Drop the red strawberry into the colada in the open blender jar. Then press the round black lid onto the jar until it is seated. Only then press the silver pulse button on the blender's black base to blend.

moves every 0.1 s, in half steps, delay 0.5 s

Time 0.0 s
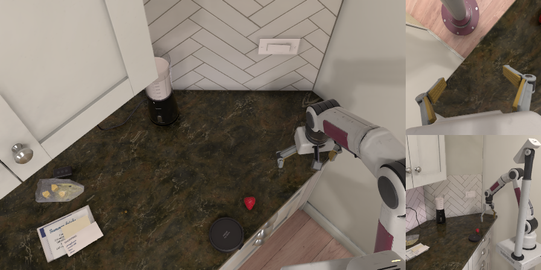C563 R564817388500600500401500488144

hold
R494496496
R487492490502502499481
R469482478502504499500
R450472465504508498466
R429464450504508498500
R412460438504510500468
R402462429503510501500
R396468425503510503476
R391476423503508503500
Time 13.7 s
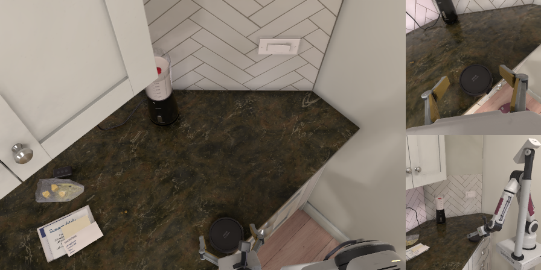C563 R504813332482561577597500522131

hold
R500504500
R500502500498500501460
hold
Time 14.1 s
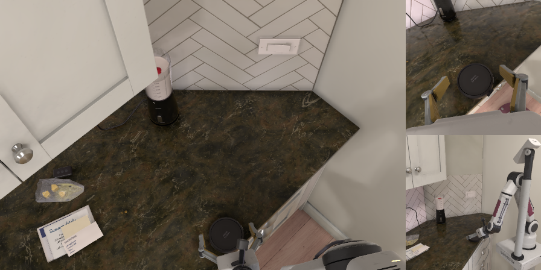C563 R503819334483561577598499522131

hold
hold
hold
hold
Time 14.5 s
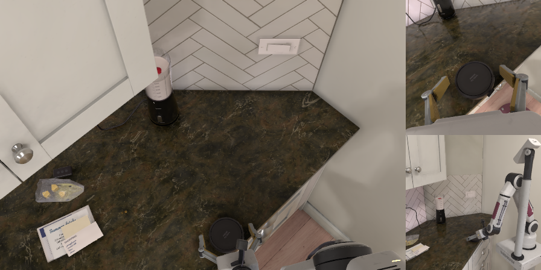C563 R503821334483562577598499522131

hold
hold
hold
hold
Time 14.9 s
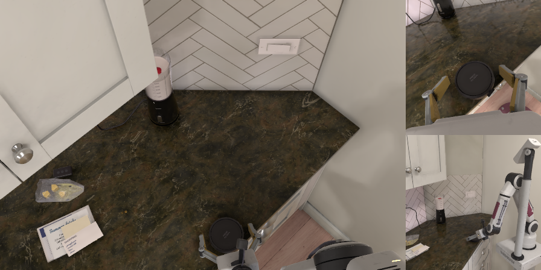C563 R503821334483562577598500522111

R499484503501496502500
R498464505501492502500
R494434516502484506500
R490408528504478509500
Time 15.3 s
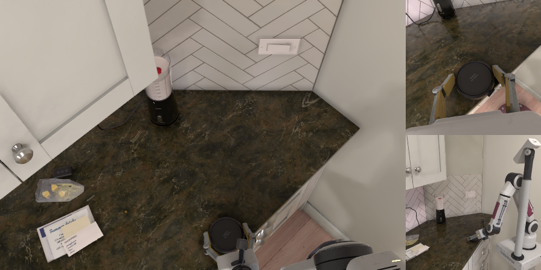C563 R503821334483562577598500522101

R486388548507474510500
R479378563507472512500
R477376577510472513500
R473378585512474512500
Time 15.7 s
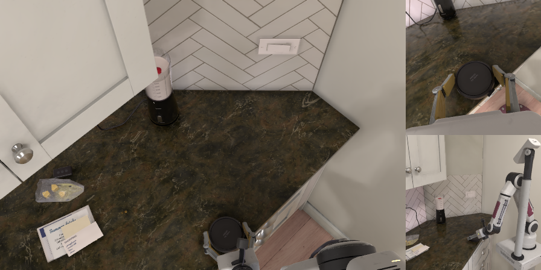C563 R503818335481562576597501524101

R472380592512476512500
R469384596514476512500
R471386600514478512500
R470390602513478510500
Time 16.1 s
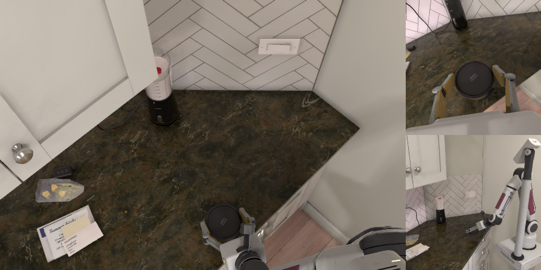C563 R500801342467559574593505537101

R471392604512480508500
R468394607511480506500
R467398610509482505500
R463402612508482503500
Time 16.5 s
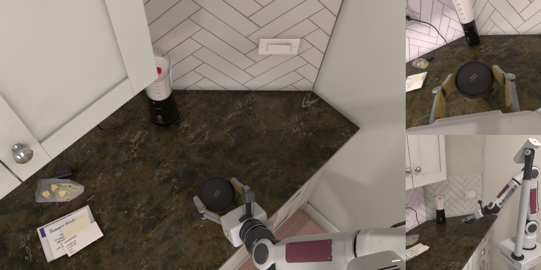C563 R496783356454552572586508550101

R459406613508482503500
R456412615507482501500
R451420615506482499500
R449428613506482498500
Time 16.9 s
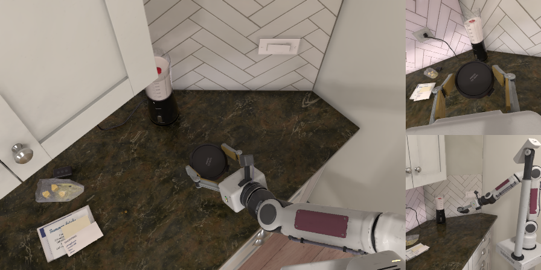C563 R491766373443546569580509560101

R440438615505482496500
R435446617504482494500
R427460618503482492500
R423474616501482491500
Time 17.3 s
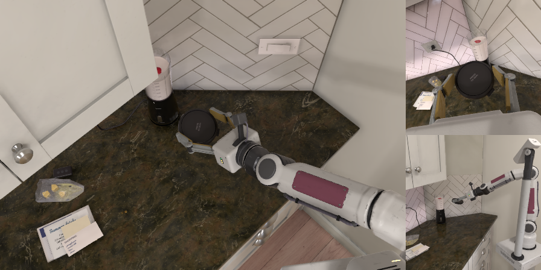C563 R484752391436543564573507568101

R425492608500482489500
R427506599497482488500
R434516585497484488500
R446520567496486491500
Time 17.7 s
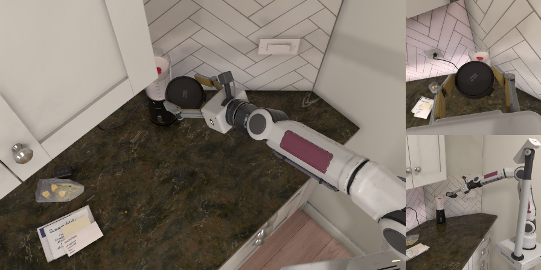C563 R475742409431544558566504575101

R462518544497490493500
R479512527
hold
hold
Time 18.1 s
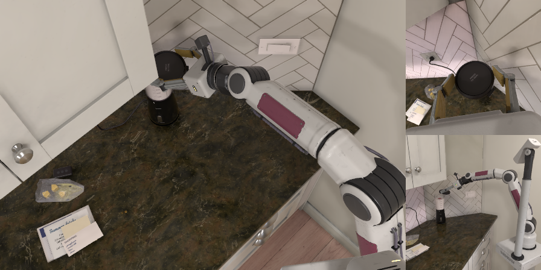C563 R464741426429549550558501581101

hold
hold
R496508502
R493516503
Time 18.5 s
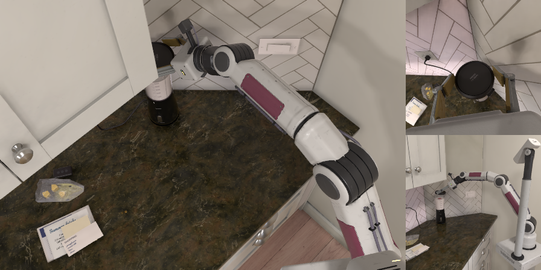C563 R458744433429553545554500584101

R488520507
R486516508499500498500
R486510508496500495500
R491508504493500490500
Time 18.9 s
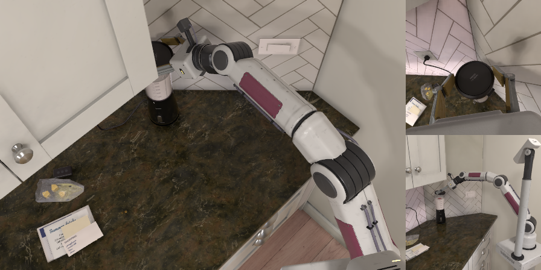C563 R457744434429553545553500585101

R494508502492500486500
R496510502492500486500
R498512501493500490500
R498514501
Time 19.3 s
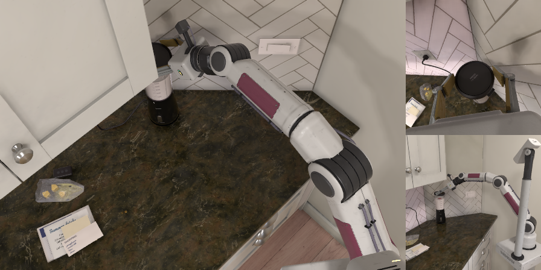C563 R456747435429554545553500585101

R500514500
hold
hold
hold
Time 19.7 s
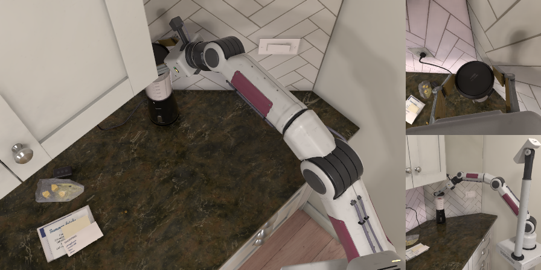C563 R455747435433560543553499585101

R500506500
R500498500
R504494498501500508500
R506492498506500515500
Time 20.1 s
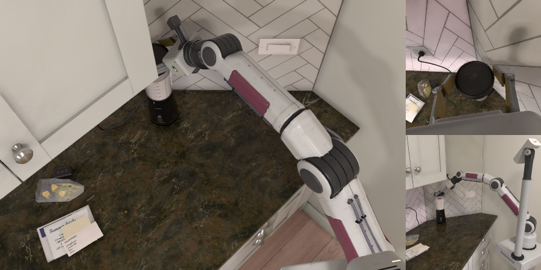C563 R455747435434561543553499584101

R504494498509500516500
R501498502507500512500
R497504503501500502500
R497506503495500493500
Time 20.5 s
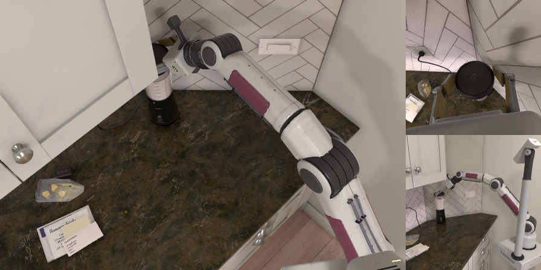C563 R455747435434562542553499585101

R497510503493500488500
R497510503492500486500
R499510503
R500510500
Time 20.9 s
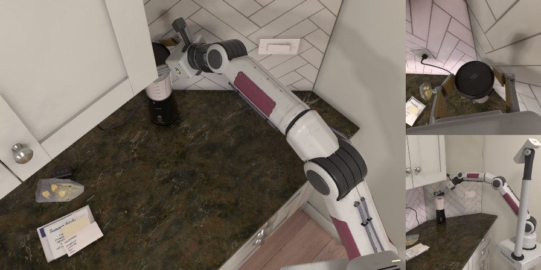C563 R455747435429555545553500585101

hold
hold
R500506500499500498500
hold
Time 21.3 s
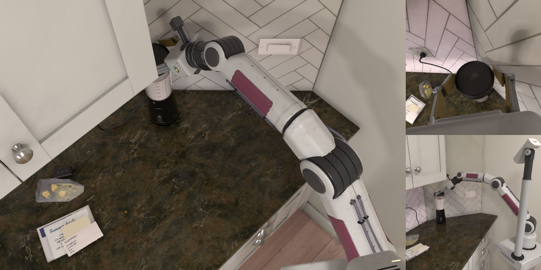C563 R455748435433561542553500585101

hold
hold
R500500500500500500500
hold
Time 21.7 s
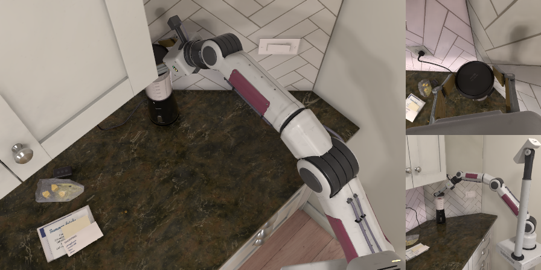C563 R455748435433561542553500585101

hold
hold
R500500500500500500516
hold
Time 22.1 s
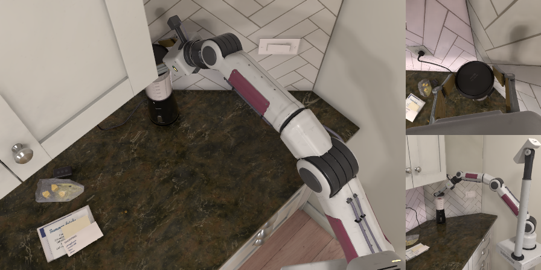C563 R455748435433562542553500585101

hold
hold
hold
hold
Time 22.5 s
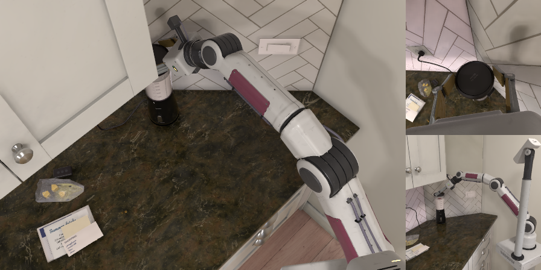C563 R455748435433562542553500585101

hold
hold
hold
R500490500
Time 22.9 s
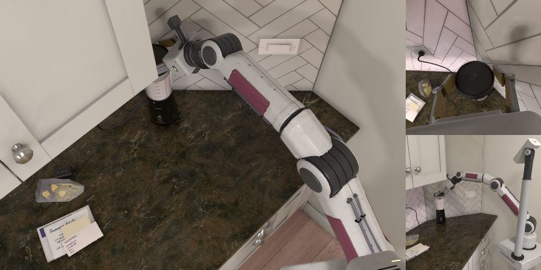C563 R455748435433562542553500585102

R500476500499500498500
R502464499
R506460498499500498460
R507472497500500500460
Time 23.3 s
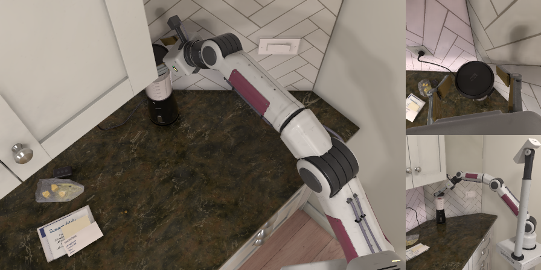C563 R455748435433562542553500585117

R508486494500500500460
hold
R503500497500500500460
R502500499500500500460
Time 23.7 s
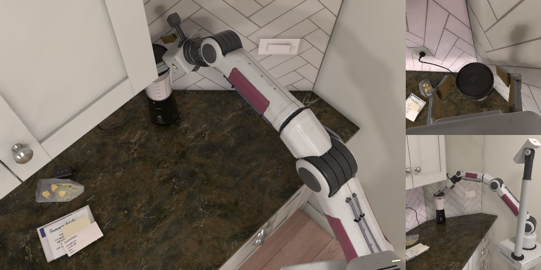C563 R455745435434562542553500585117

R500500500500500500460
R500500500500500500460
R500500500500500500462
hold
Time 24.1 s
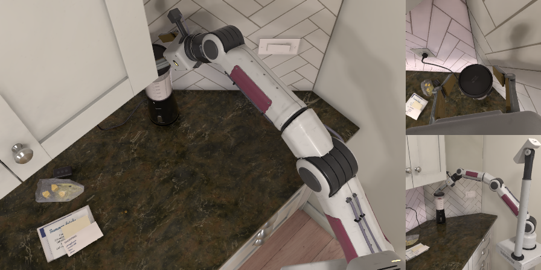C563 R456742434434562542553500585078

hold
R500510500
R503518501
R503524501501502502500
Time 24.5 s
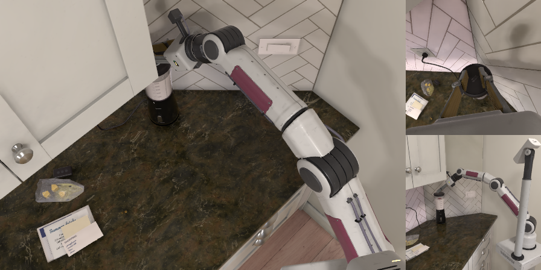C563 R456742434434562542553500585015

R501524502
R500526500
R500534500
R498544501
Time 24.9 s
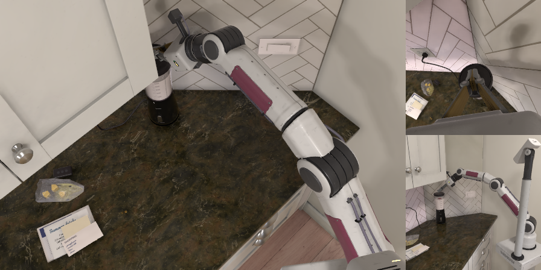C563 R456743434434562542553500585000

R498548501
R498550501
hold
hold
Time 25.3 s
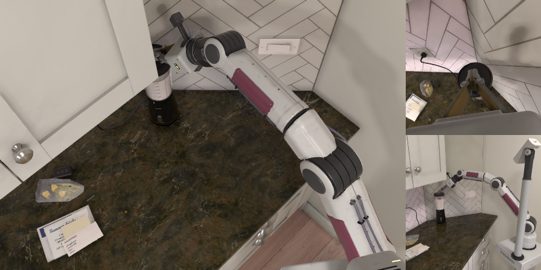C563 R456744434433560543554500584000

hold
R498516501
R498486501
R500476496496500495500
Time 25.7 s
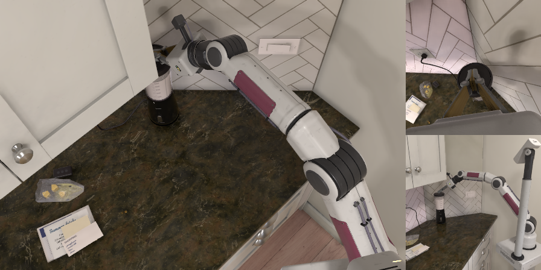C563 R457745434432558544554499584000

R503468486500502504500
R506464469506504513500
R510470452506508519500
R513478438509510520500
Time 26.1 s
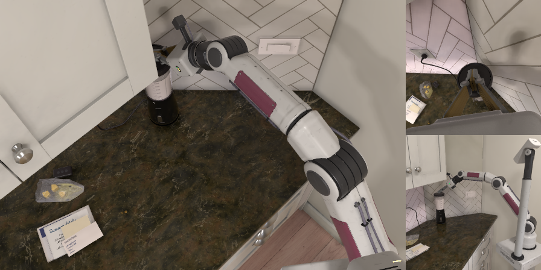C563 R457745434432559544554500584000

R517488428509512522500
R517498423509514522500
R514518422509516520500
R509542424506520519500
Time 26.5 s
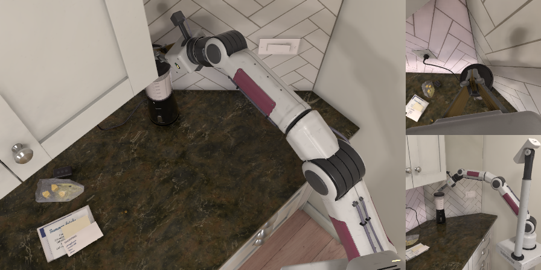C563 R457740432432558544555501584000

R502564429504522515500
R496584441504526514500
R489602450504530509500
R485618461504538505500
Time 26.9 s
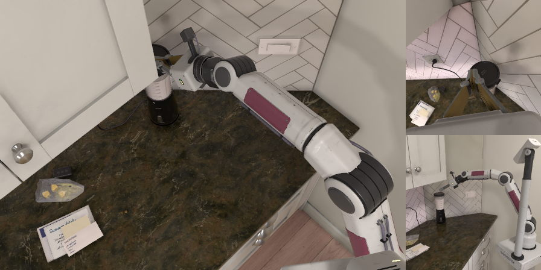C563 R459738421428547552560504580000

R482634468504544500500
R480648474503550497500
R480648478502552495500
R478646483501556493500
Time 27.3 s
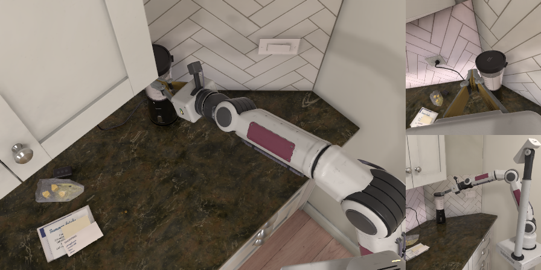C563 R459748410431538561569508572000

R478644490501558493500
R481642497503560492500
R486638508503560492500
R491626519504558494500
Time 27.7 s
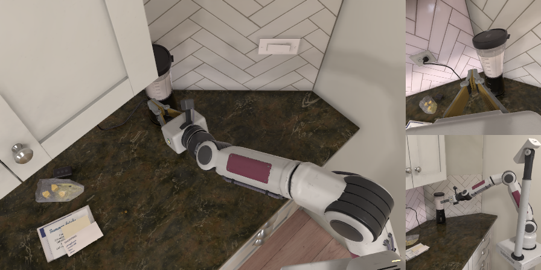C563 R455768405446536576583507555000

R498612531504556494500
R502594540505554496500
R507570541505544496500
R508546534504534498500
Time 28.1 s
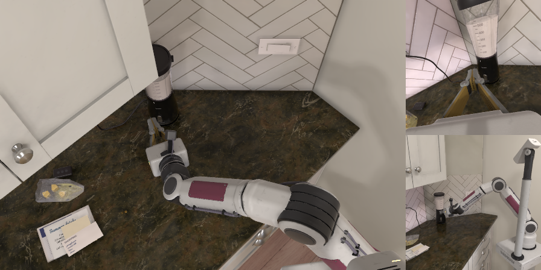C563 R452790404473537589596504527000

R507524521
hold
hold
hold
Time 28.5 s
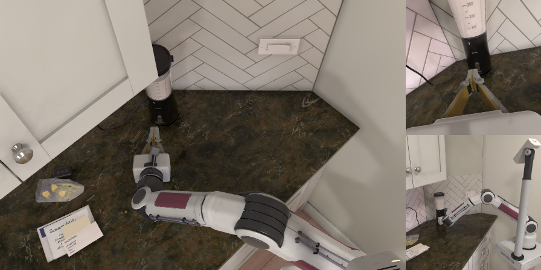C563 R451807409503535594600500497000

hold
R504500514
R507500527
R508500534
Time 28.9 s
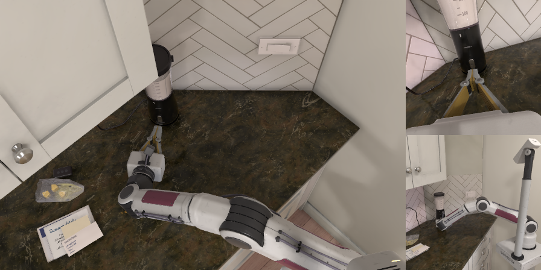C563 R452812412514534593599500485000

R504500531
R502500525
R502500519
R501500513
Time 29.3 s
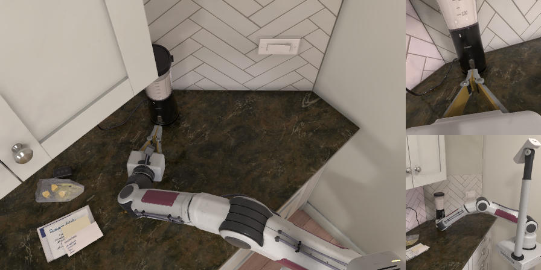C563 R452812413514534593599500486000

hold
hold
hold
hold
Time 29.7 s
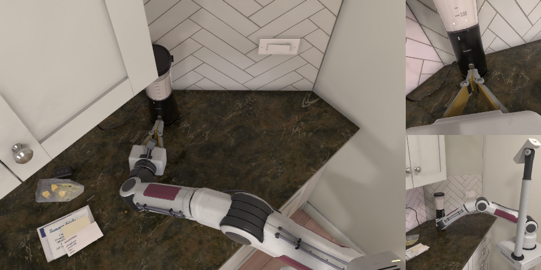C563 R453812418514534593599500485000

hold
hold
hold
hold
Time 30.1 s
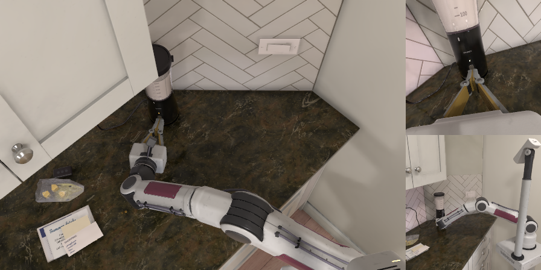C563 R453812419514534593599500486000

hold
hold
hold
hold
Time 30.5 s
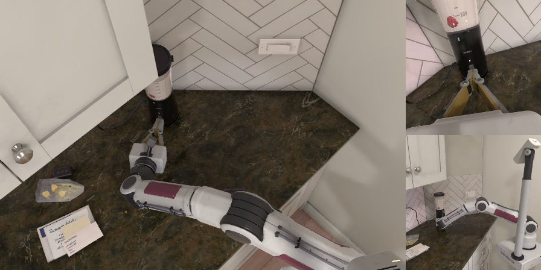C563 R453812419514534593599500486000

hold
hold
hold
hold
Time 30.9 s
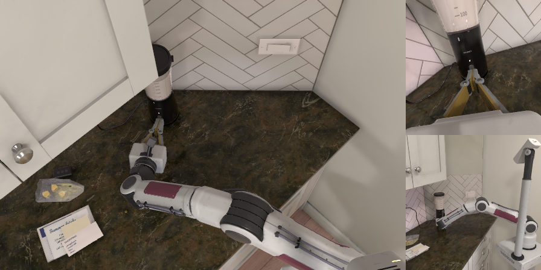C563 R453812419513534593599500486000

hold
hold
hold
hold
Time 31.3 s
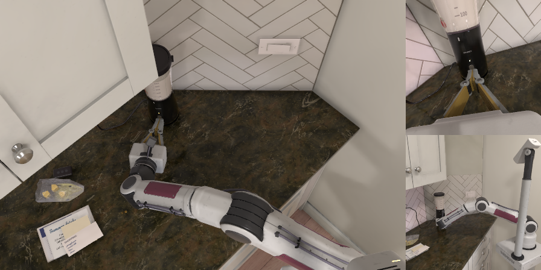C563 R453812419513534593599500486000

hold
hold
hold
hold
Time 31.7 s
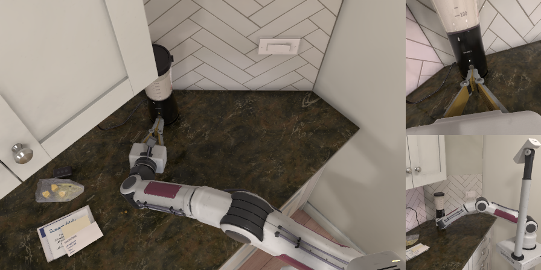C563 R453812419513534593599500486000

hold
hold
hold
hold
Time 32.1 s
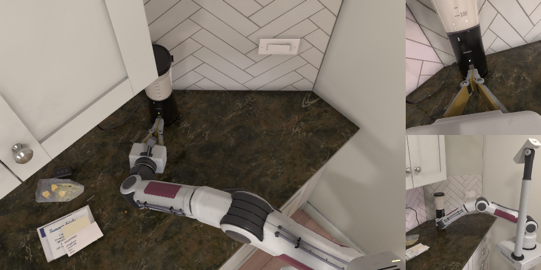C563 R453812419513534593599500486000

hold
hold
hold
hold
